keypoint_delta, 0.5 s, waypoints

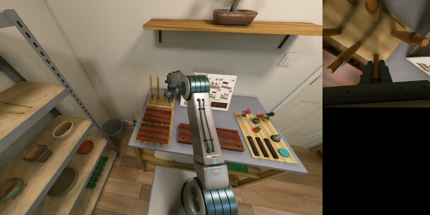R 81 630 672, -1 100 0, 85 1 52, 15. Base. Camera 721, 0 73 69, 100 0 0

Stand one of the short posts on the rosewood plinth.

R504466496512501509487501493
